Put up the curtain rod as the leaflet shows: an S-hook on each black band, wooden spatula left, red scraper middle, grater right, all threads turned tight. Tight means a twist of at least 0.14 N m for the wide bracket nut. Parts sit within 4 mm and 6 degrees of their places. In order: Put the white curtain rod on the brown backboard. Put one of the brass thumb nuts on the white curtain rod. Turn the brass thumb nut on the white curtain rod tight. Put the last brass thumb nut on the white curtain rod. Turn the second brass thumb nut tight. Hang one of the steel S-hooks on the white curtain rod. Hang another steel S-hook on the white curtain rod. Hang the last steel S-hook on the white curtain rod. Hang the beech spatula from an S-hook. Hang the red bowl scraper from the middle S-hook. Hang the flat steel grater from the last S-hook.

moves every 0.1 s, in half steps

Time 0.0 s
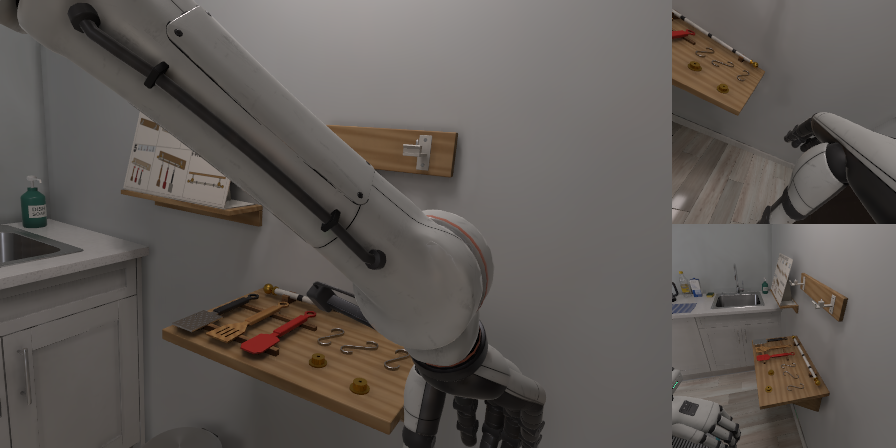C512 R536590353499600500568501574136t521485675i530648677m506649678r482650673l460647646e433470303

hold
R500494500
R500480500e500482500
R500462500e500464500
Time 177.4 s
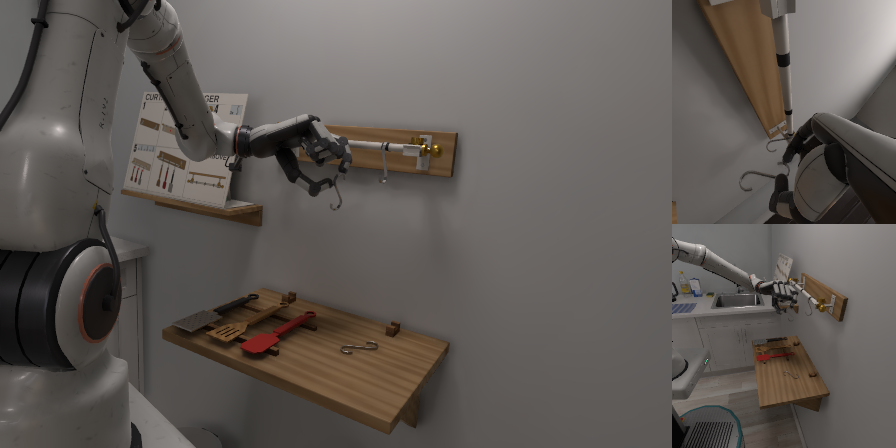C512 R504524472577559477563430534011t524543655i525587657m509564589r485561580l469559572e434460377

R478434528473476493500
R481434531473476493500
R486436535473476493500
R491440539473476493500
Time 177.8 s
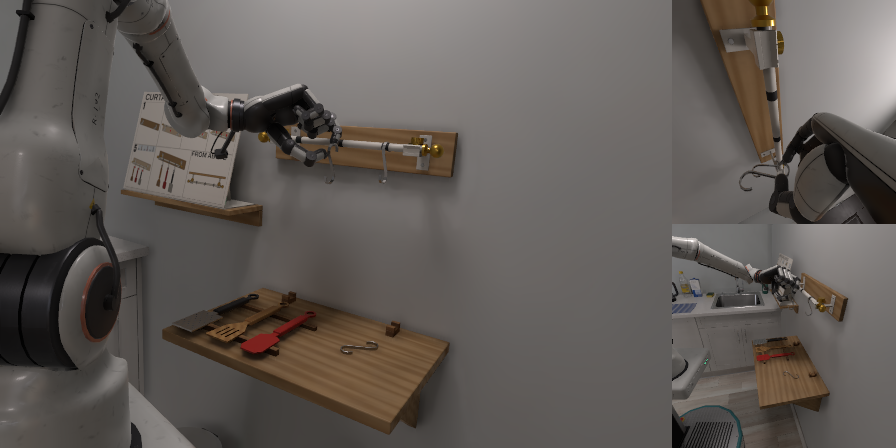C512 R500508481585548479550439561011t524543655i525587657m509564589r485561580l469559572e433458372

R500456538480482495500
R506472532491488497500
R508488520498492499500
hold
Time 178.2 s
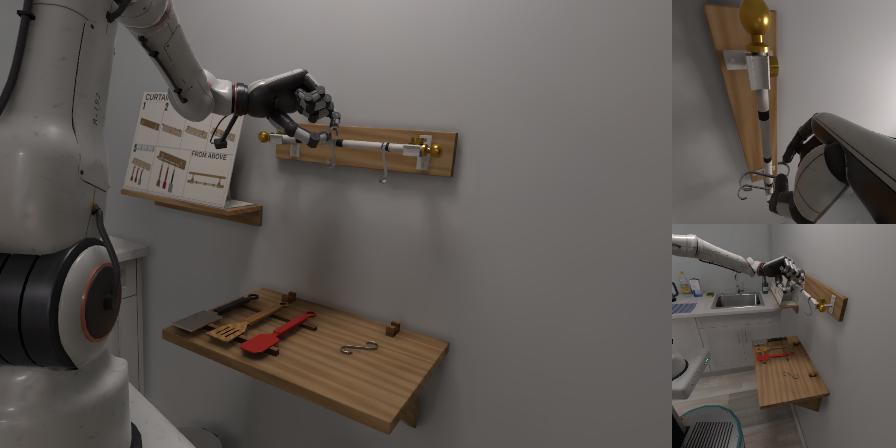C512 R500501488588544482543445572011t524543655i525587657m509564589r485561580l469559572e433458372

hold
hold
R501498496
hold
hold
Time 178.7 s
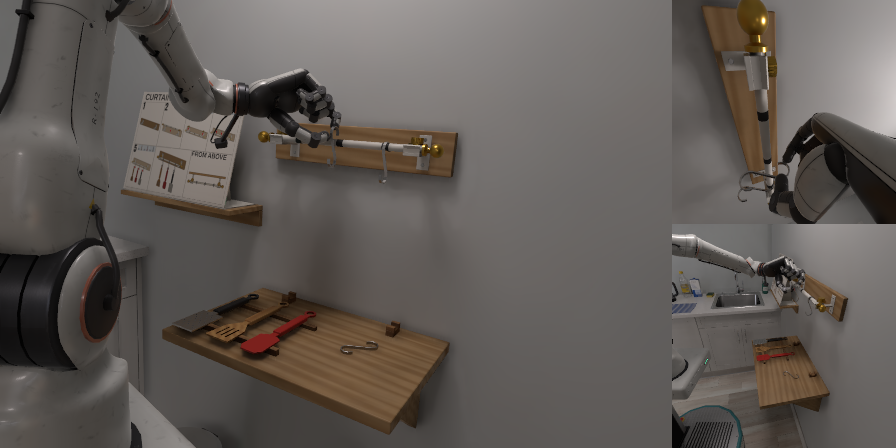C512 R500501488588544483542444572011t524543655i525587657m509564589r485561580l469559572e433458372

hold
hold
R507498504
R512498515
R514500520
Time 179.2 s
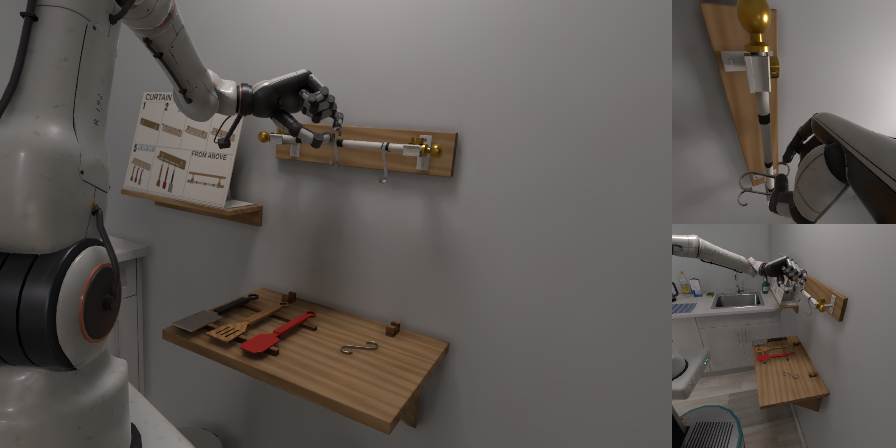C512 R502501491588544483542445572011t524543655i525587657m509564589r485561580l469559572e433458374

R512498519501500498500
R511502512
R508506509
R505512504
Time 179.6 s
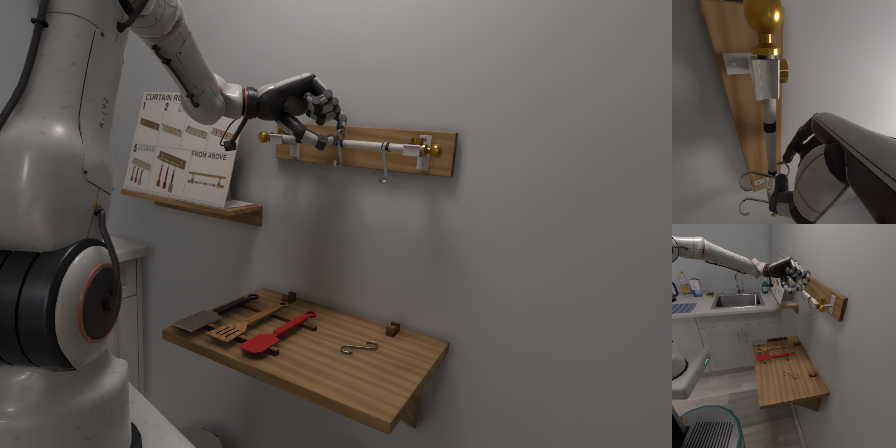C512 R504502494588544482542444572011t524543655i525587657m509564589r485561580l469559572e434460378

R503514503
R504512501
R504512501
R503512499
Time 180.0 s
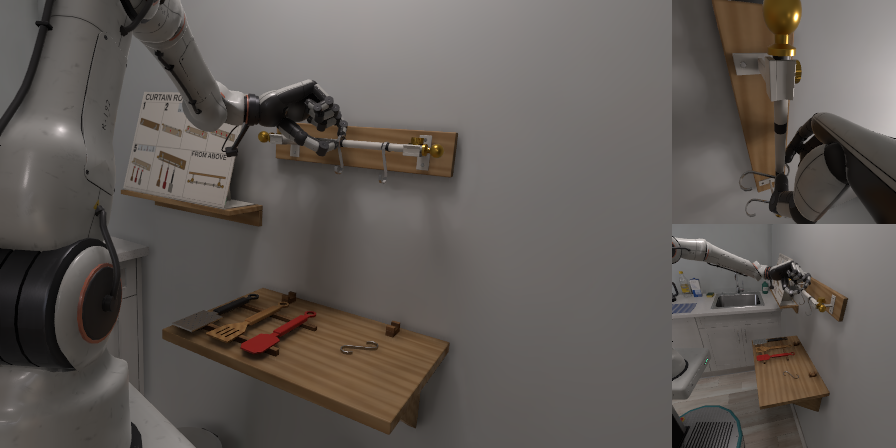C512 R505506495588544483542444572011t524543655i525587657m509564589r485561580l469559572e434461379

R501512496
R499506496
R499502496
hold
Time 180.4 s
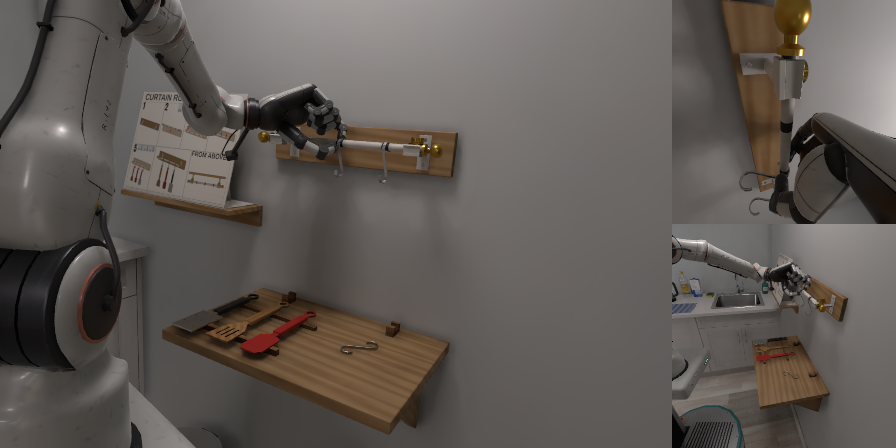C512 R504507495588544483542444572011t524543655i525587657m509564589r485561580l469559572e434461380

hold
Rt501506498i501494498
Rt500499500i500499500
Ri500501500
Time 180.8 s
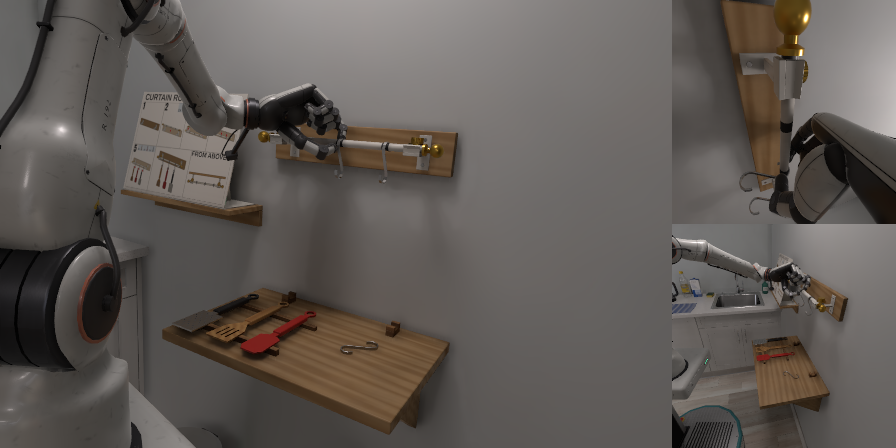C512 R504507495588544483542444572012t524543655i525587657m509564589r485561580l469559572e434461380

Rt500498500i500502500
Rt500497500i500503500
Rt500494500i499507500m500498507r500497504l501497504
Rt500496500m500497510r500498504l501496505
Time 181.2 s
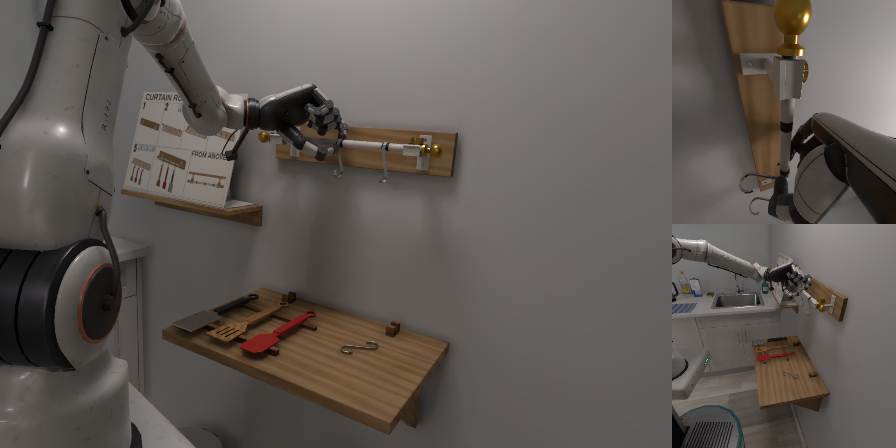C512 R504507495588544483542444572018t524538655i524593657m509562593r486559582l469557575e434461380

Rm500498511r500498509l500499506
Rm500500508r500500506l501499505
Rt500501500m500501506r500500503l501500503
Rr500500503l501500502
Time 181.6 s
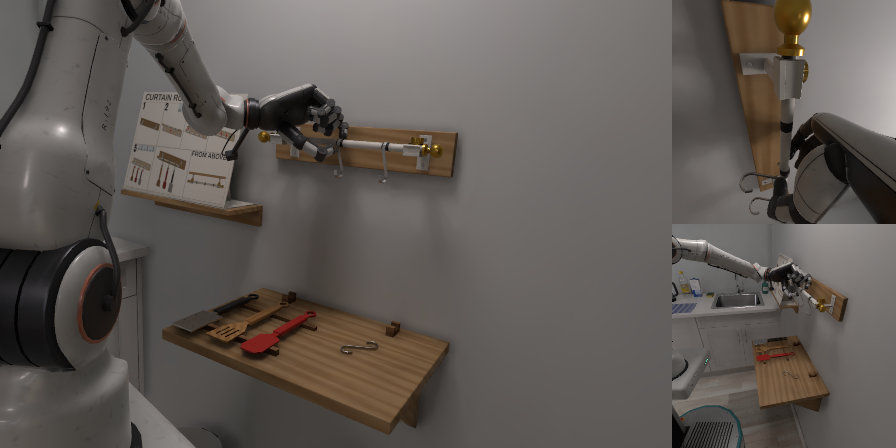C512 R504507495588544483542444572020t524538655i524595657m509562604r486559589l469556580e434461380

Rr500500503l500500503
R496490499r500500503
R490478503r500499502l501500502
R483466500r500499502l501500502
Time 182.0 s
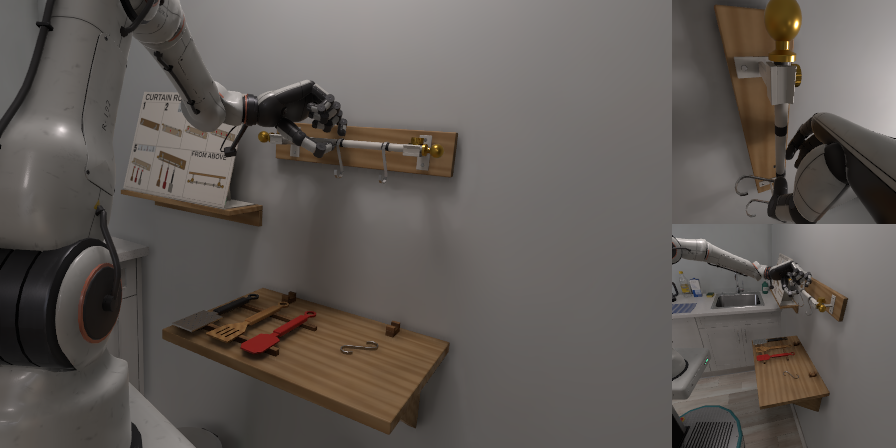C512 R503504496588544483542444572019t524538655i524595657m509562605r486558593l470556584e434461380

R479458493m500500501
R471460475
R461474448
R451486426i500500499
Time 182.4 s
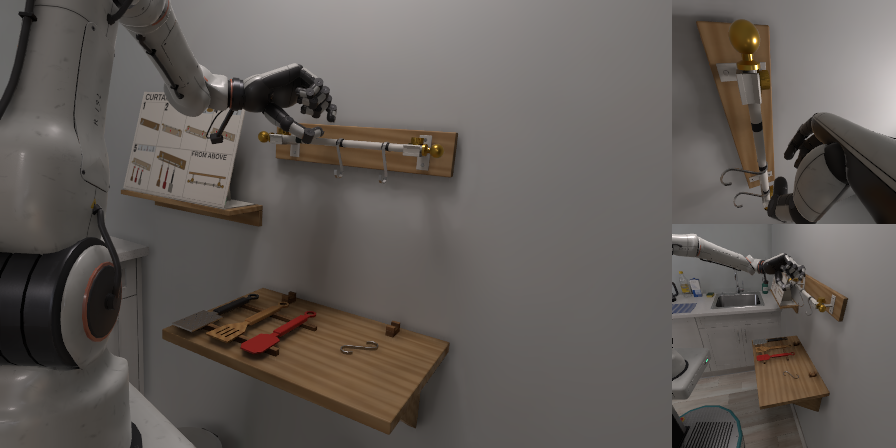C512 R496498489588544483541444572019t524538655i524595657m509562606r486558594l470556585e432458373

R448490419
R459492435
R480498466
hold
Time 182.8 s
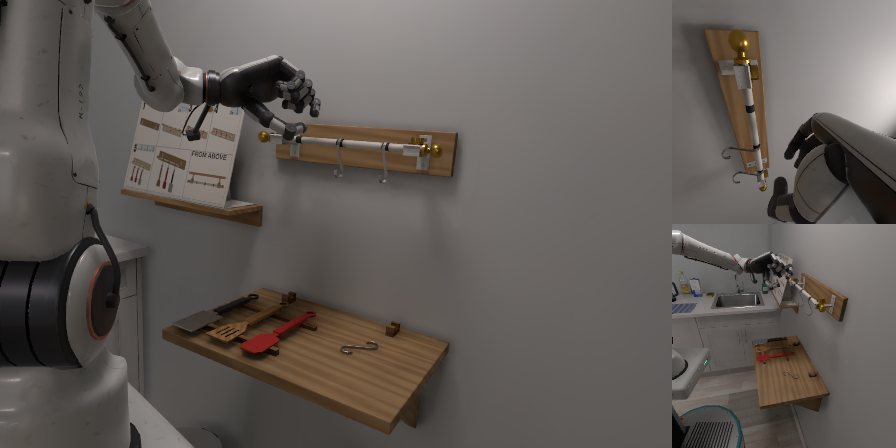C512 R489497478589543484540443572019t524538655i524595656m509562606r486557594l470556585e432455362

hold
hold
hold
R500512481497498501500t500497499i500502500
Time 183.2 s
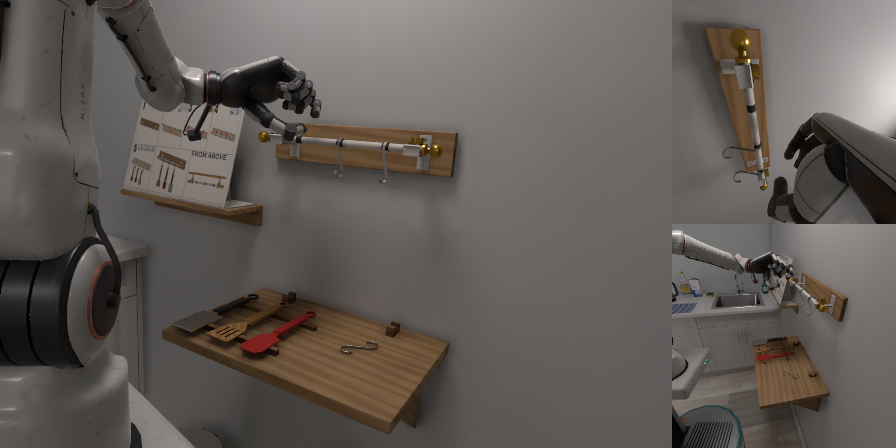C512 R489497478588544483541444572019t524538655i524596656m509562606r486558594l470556585e432455362

R500530468497492503500
R505550460499480508500t500498500
R513566456503470516500
R521578457505468521500
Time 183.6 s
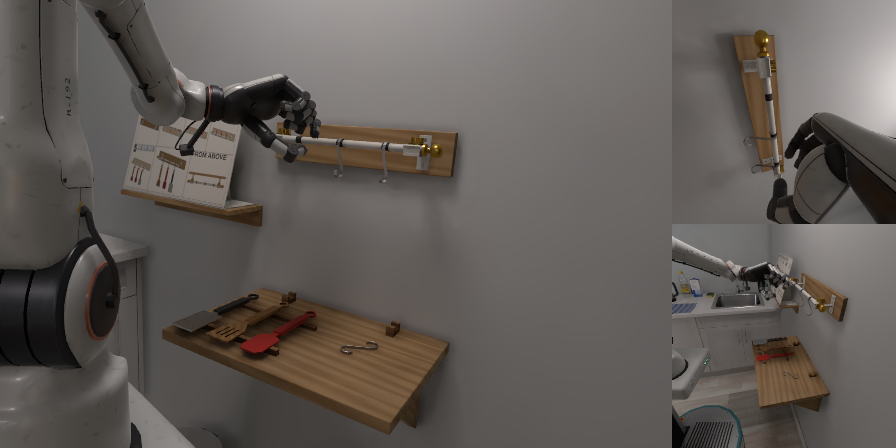C512 R490509471586550497533447578023t524535655i524597656m509562606r486557594l470556585e433454349

R526584460506468525500
R530590468503470528500
R533592471500474532500
R538594475498478535500
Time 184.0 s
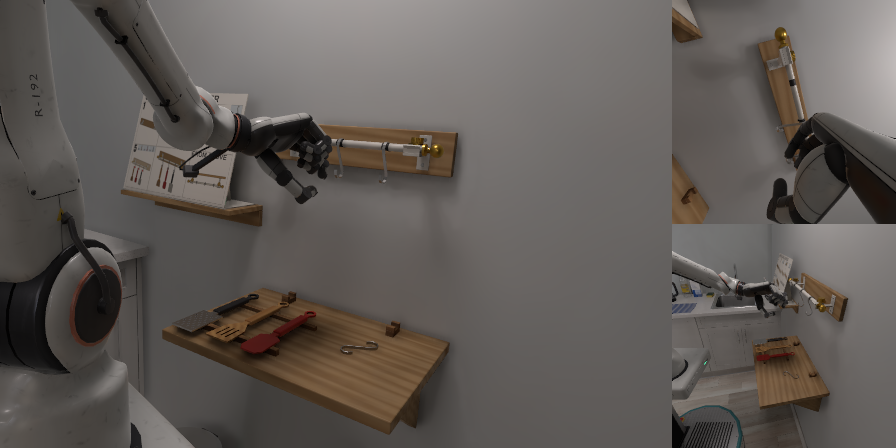C512 R497530465573567513528453584023t524535655i524597656m509562606r486557594l470556585e433454334

R541592480496482537500
R541590485494484536500
R542586489493488538500
R541580493491490537500
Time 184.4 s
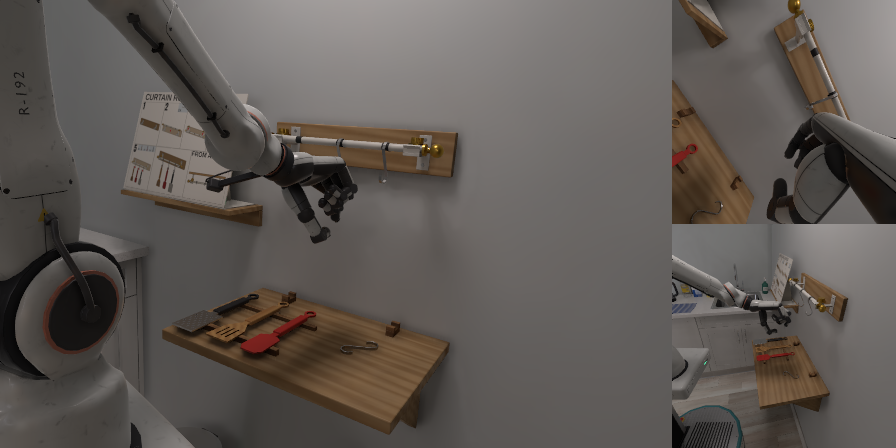C512 R504551463550585515530466589023t524535655i524597656m509562606r486557594l470556585e431454337

R539572497491492537500
R537564496493492533500
R534554499496494530500
R532554500498494529500
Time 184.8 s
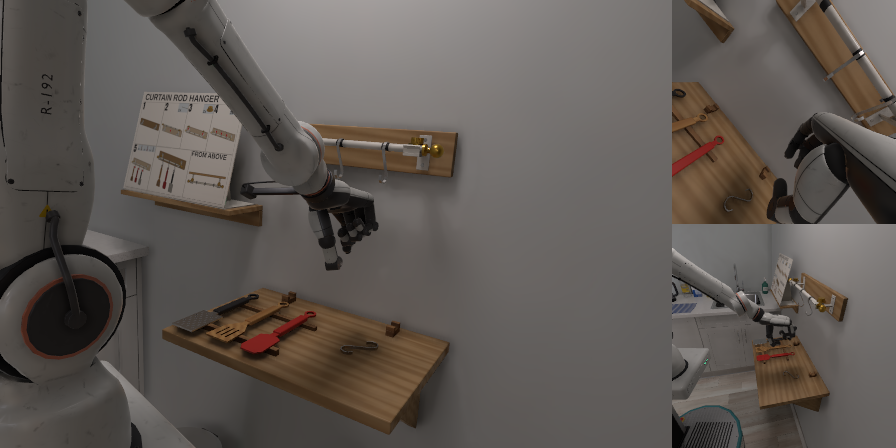C512 R510566463527595512532479592023t524535655i524597656m509562606r486557594l470556585e437454349

R535560502499494534500
R541564504500492536500
R543566504502492537500
R541564504504492537500
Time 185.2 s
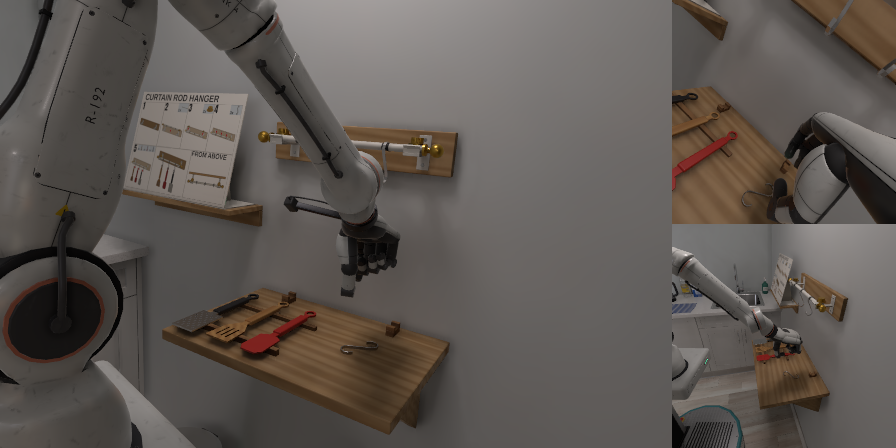C512 R517581464500599513531488594023t524535655i524597656m509562606r486557594l470556585e451457362

R539564505504492537500
R539566505502492537500
R538566507502492537500
R537566509504490537500
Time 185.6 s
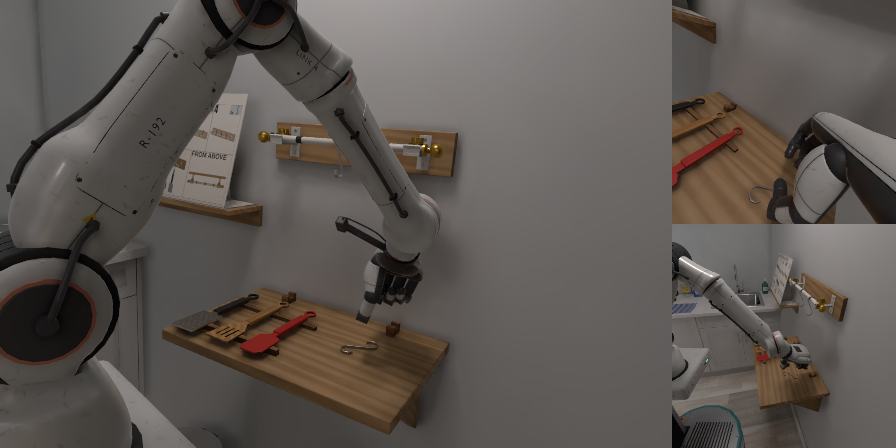C512 R523595466471595512527496596023t524535655i524597656m509562606r486557594l470556585e472468374

R537568509504488537500
R531568509502490532500
R521556507500494523500
R511540504502496513500
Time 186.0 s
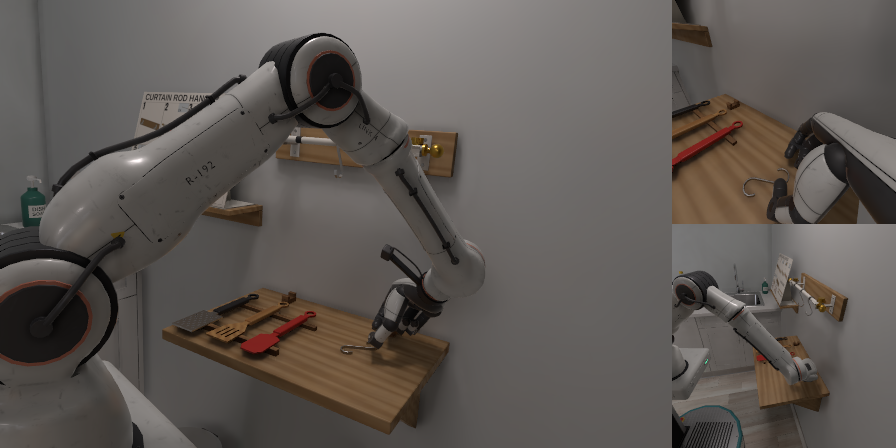C512 R528608468450586510520500598023t524535655i524597656m509562606r486557594l470556585e491486383

R506518502
hold
hold
hold
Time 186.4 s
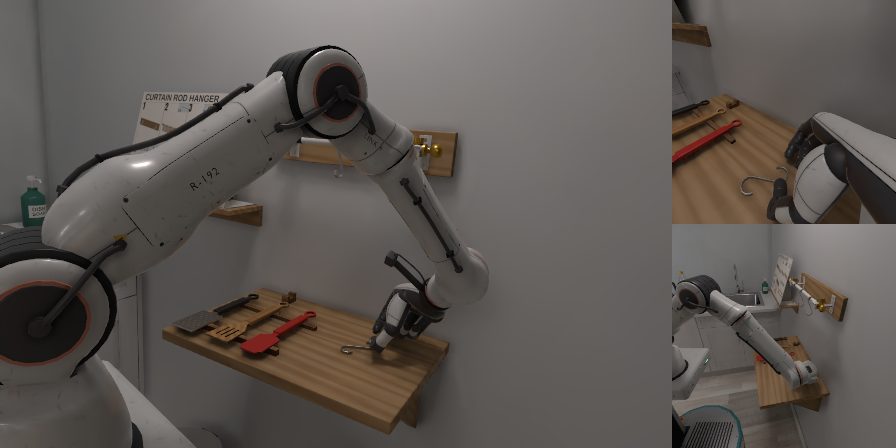C512 R528609468450586510520500598023t524535655i524597656m509562606r486557594l470556585e493489384

R499498497500500500500
hold
R499502497
R497506497
R497508497
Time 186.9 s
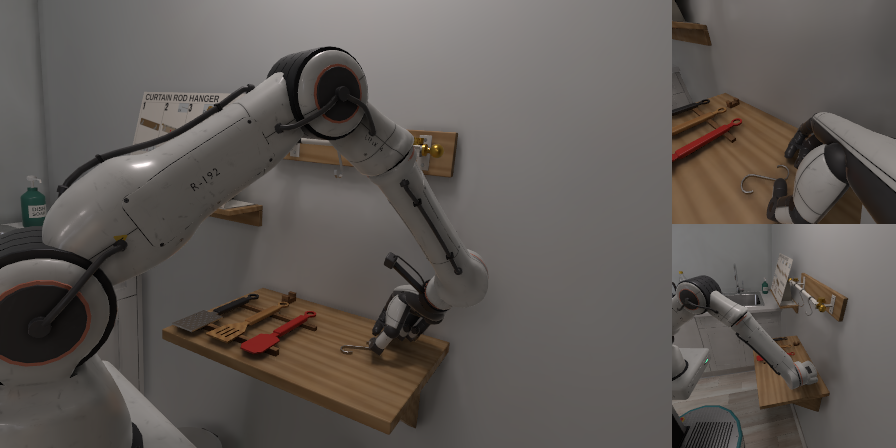C512 R528610467449586510519500598023t524535655i524597656m509562606r486557594l470556585e493489384

R498508499
R498510499
R499510497
R499510497
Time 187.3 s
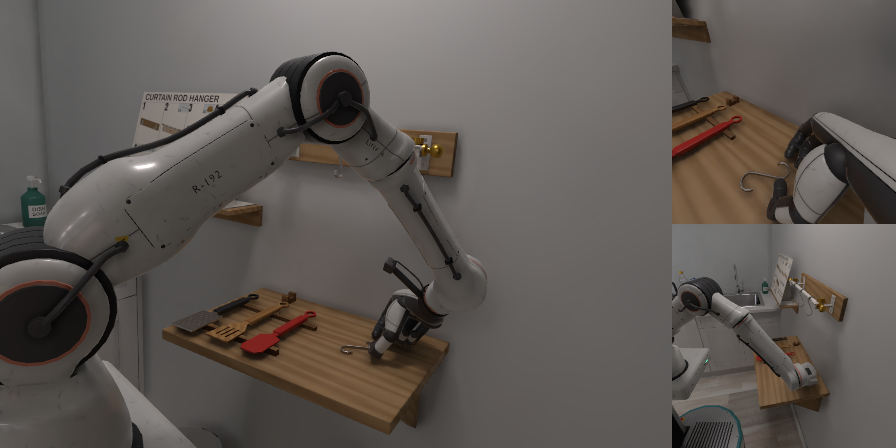C512 R528613467449586510519500598023t524535655i524597656m509562606r486557594l470556585e494490384

R499510497
R498510499
R498508499
R498498499
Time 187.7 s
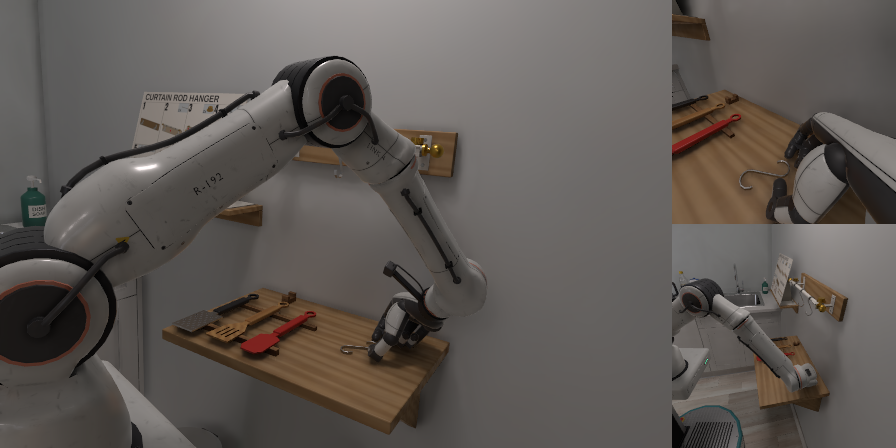C512 R528614467449586510519500598023t525535654i524597656m509562606r486557594l470556585e495491385

Ri499501501
hold
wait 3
R496498499t500505500i500496500
Rt500511500i501490500
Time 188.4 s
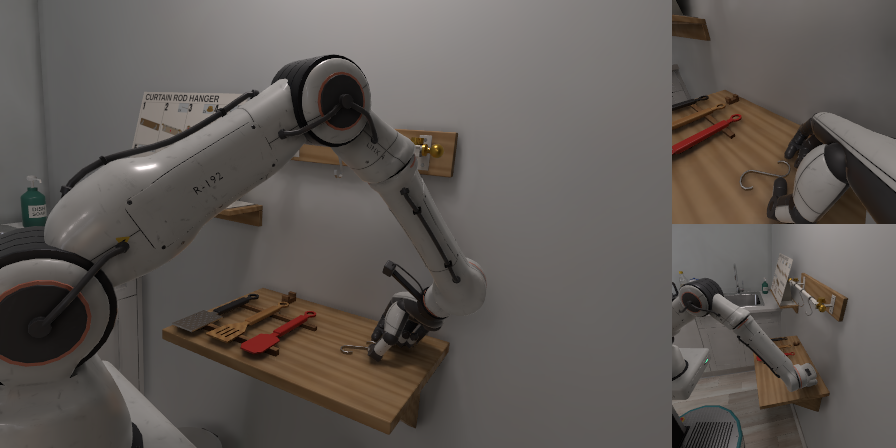C512 R527614467449586510519500598019t524538655i524595657m509562606r486557594l470556585e494491385

Rt500503499i500497499m500500499l500500499
Rt501506497i501494497m500500496r500500496l500500496
Rt501507497i501493497m500499495l501500496
Rt501509497i501492497m500500495r500500496l501501496
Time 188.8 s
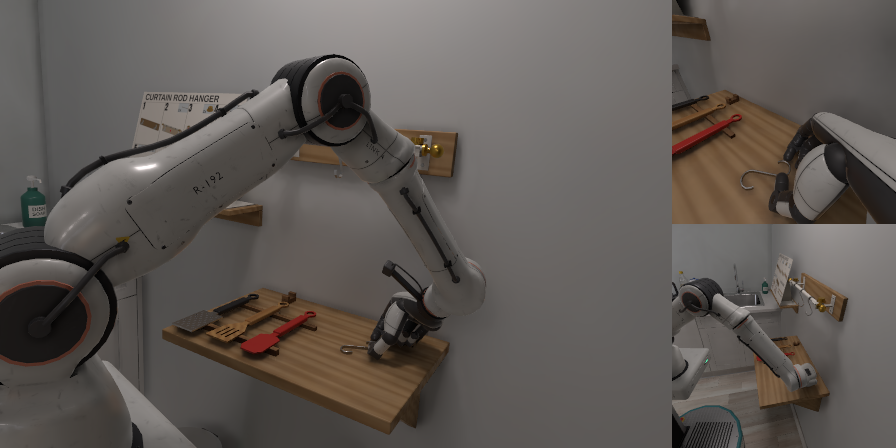C512 R527614467449586510519500598010t524544653i525590655m509561601r486557590l470556581e494491385

Rt501509497i501492497m500500495r500500496l501501496
Rt501511496i502489496m500500496r500501496
Rm500500496r500501496l501501497
Rt501511496i502488496m500500496r500501496l500501497
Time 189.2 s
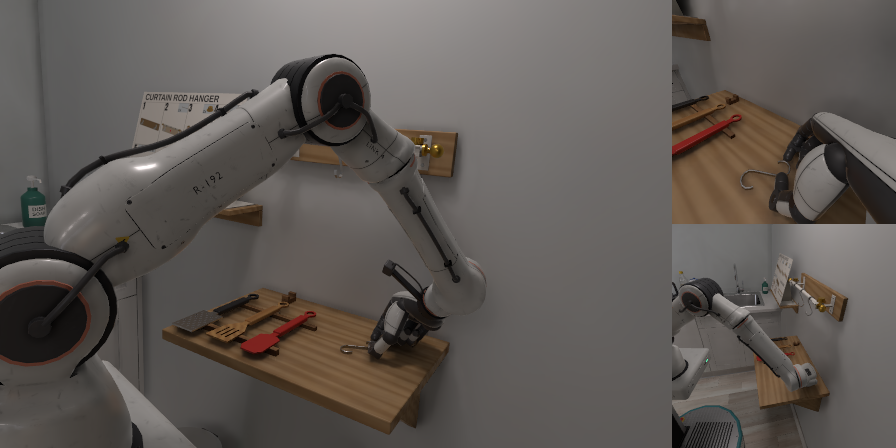C512 R527614467449586510520500598010t525545654i525590656m509562595r486558585l470557577e494491385

Rt501513494i502487494m500500496r500501496l500501497
Rt502516493i503485493m500500496r500501496l500501497
Rt502518492i503483492m500501497
Rt502519492i504482491m500501497r499502498l500501498
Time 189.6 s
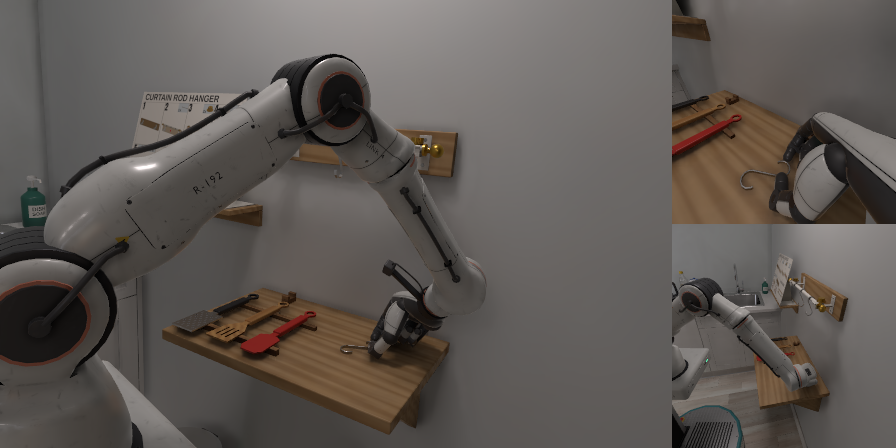C512 R527614468449586510520500598010t525545654i525590656m509562591r486559581l469559573e494491385

Rm500502498
Ri503482491r499502499
R496496499
R492480499501502496500
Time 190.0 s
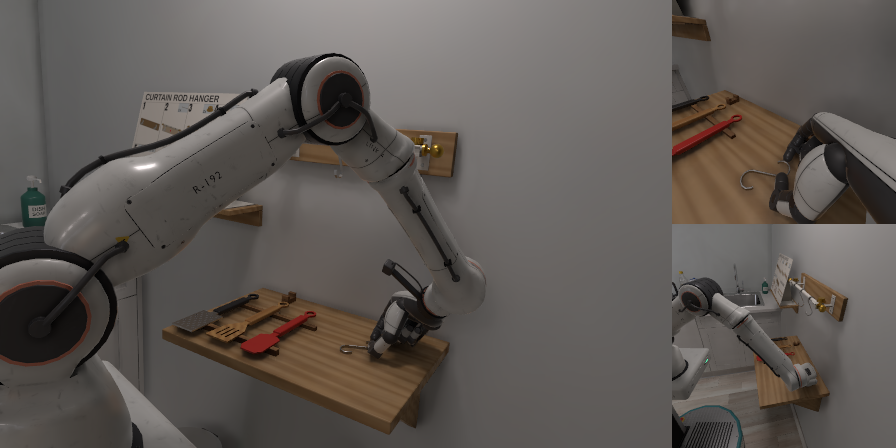C512 R527613467450586510520500598010t524545655i525589656m509564589r485561580l469559572e494491385

R488460498501504490500
R475438498499506478500
R465428498498508470500
R456424498498508463500
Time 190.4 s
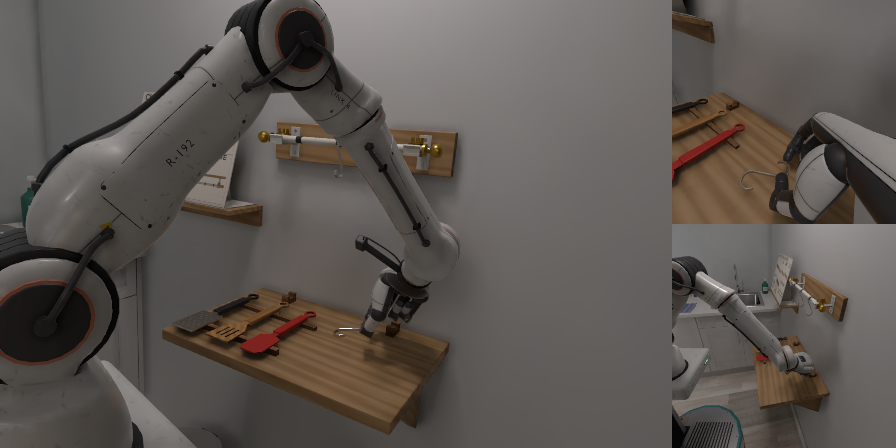C512 R523601467466593513525496597010t524545655i525589656m509564589r485561580l469559572e482477380

R456428498498508463500
R456430500498506463500
R453430501498506463500
R451432502498504463500
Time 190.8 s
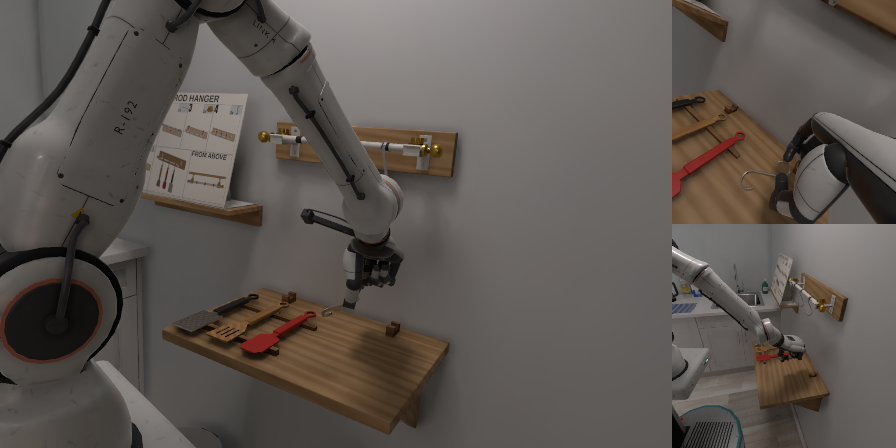C512 R515586467494599513528489595010t524545655i525589656m509564589r485561580l469559572e460461370

R453432503498504463500
R452430505500504464500
R452432505501504466500
R465450505500502475500
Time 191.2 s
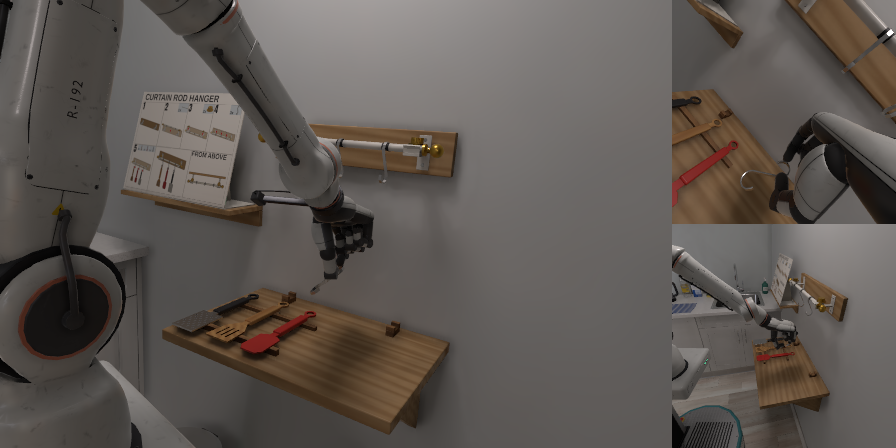C512 R506571468520597513528482594010t524545655i525589656m509564589r485561580l469559572e443455357

R480472504501500485500
R487486500501500492500
R488486498501502492500
R485480501501502492500
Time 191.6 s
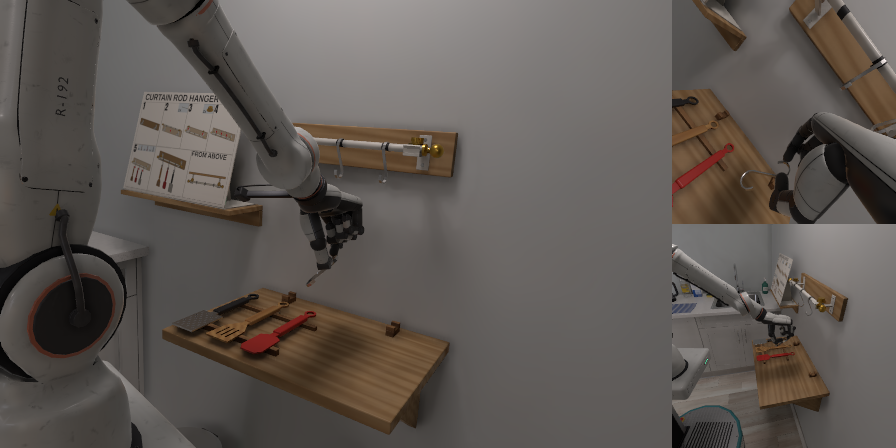C512 R504567469528595513528479594010t524545655i525589656m509564589r485561580l469559572e439454353

R486478504503500491500
R487478502503500491500
R473464504507502481500
R459440507510504472500
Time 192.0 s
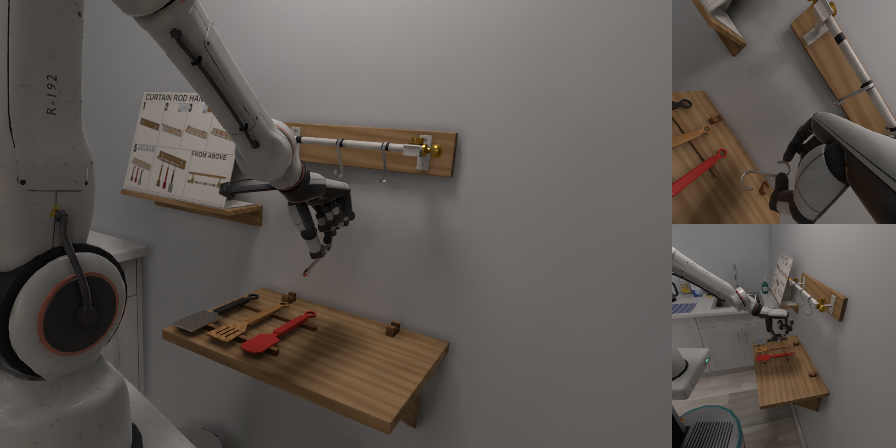C512 R499560470540590516526472593010t524545655i525589656m509564589r485561580l469559572e436453348

R449424514512504466500
R448422516512506466500
R450422523509508467500t502518491i503483492
R450418527509512467500
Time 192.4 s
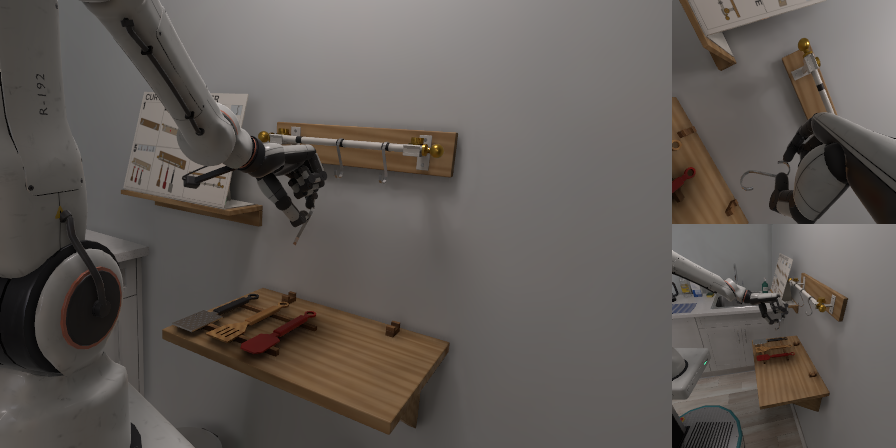C512 R491544474559578521522460589010t524545655i525589656m509564589r485561580l469559572e433453340

R450412534507516468500
R453414537504518470500
R458418543502522471500
R460418548501526473500
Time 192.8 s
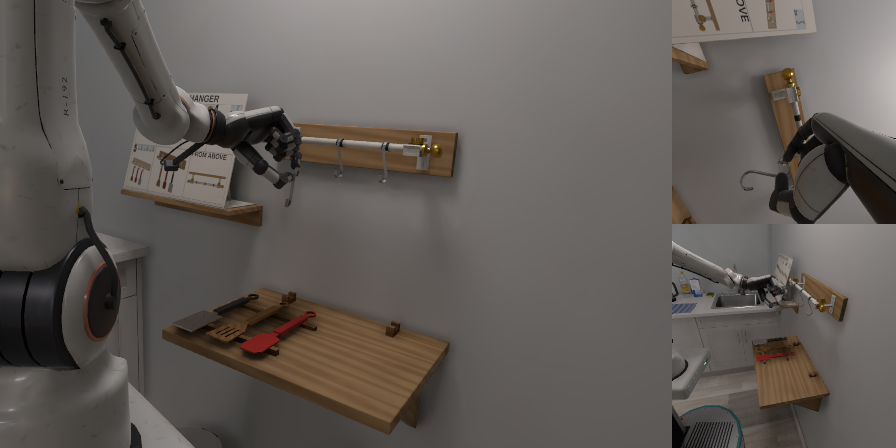C512 R480522483580559513524450583010t524545655i525589656m509564589r485561580l469559572e434453348

R465424552500528477500
R474430552499530478500
R483436555498534480500
R492442559500534483500
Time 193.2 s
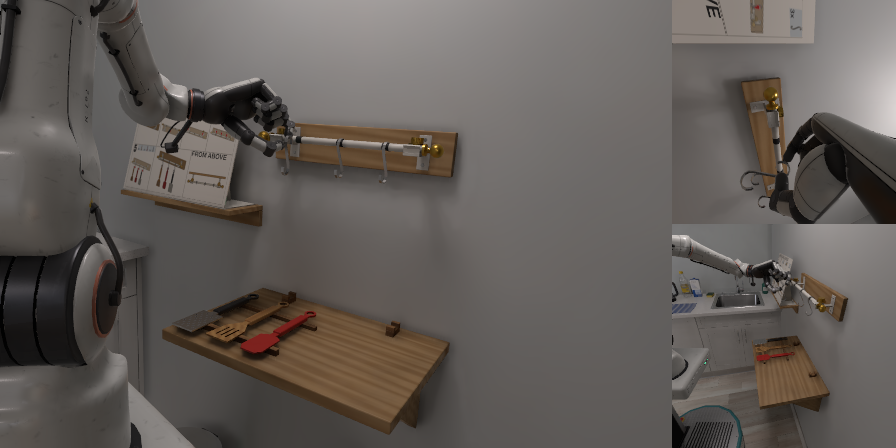C512 R475506494588547493535445576010t524545655i525589656m509564589r485561580l469559572e429457369

R501458553502528488500
R509476541504520495500
R511488523503510497500
hold
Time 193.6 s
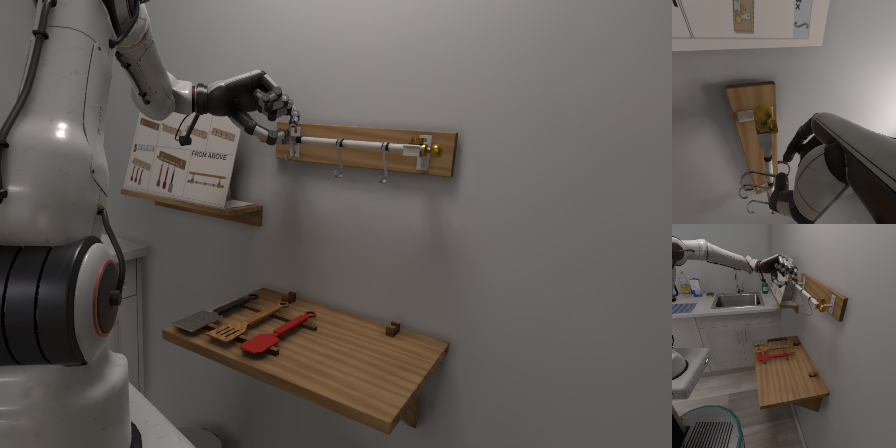C512 R476501501588544483543443570010t524545655i525589656m509564589r485561580l469559572e426464385

R501498498
hold
hold
hold
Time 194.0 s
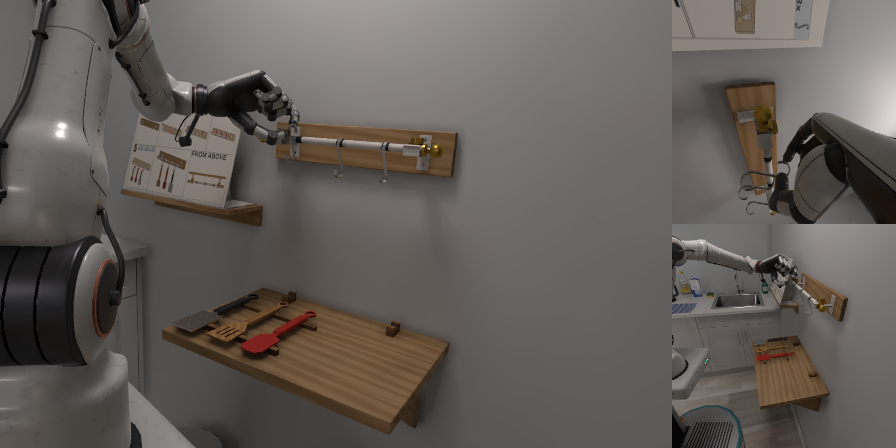C512 R476501501588544483542443571010t524545655i525589656m509564589r485561580l469559572e426464385

R506498506
R512498515
R516500520502500501500
R514500520503500499500
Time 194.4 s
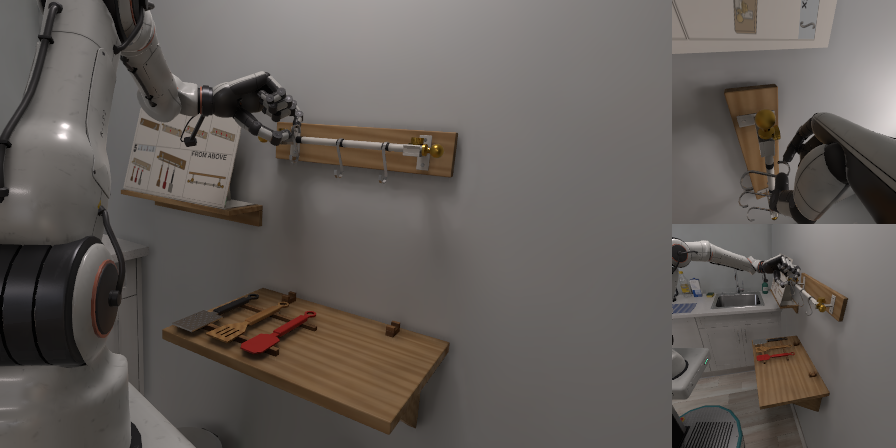C512 R479502505588544483542442570010t524545655i525589656m509564589r485561580l469559572e426465388

R512502515
R508506509i503484492
R506510506
R505512504
